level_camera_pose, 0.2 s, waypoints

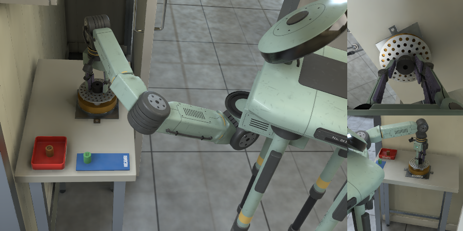R -153 978 1139, 0 100 0, -94 0 33, 47. Camera 1919, 8 69 72, 99 -12 0
R462744535500600500406500533047

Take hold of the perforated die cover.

R462744535500600500400500504025
